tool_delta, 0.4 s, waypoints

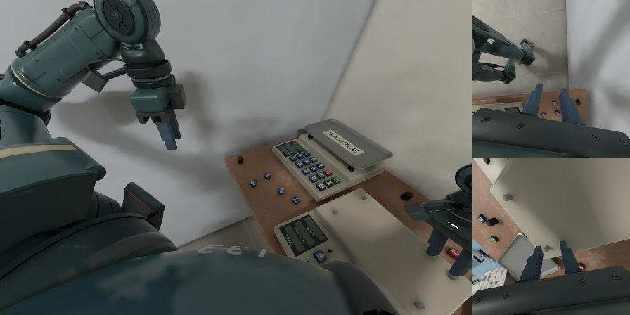R 452 395 90, 15 93 -34, -2 35 94, 32. L -143 218 285, 0 100 -2, -7 2 100, 32. Base. Camera 498, 0 70 72, 100 0 0

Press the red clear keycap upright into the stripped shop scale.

R427518513493503566500 L500500500 B500500500
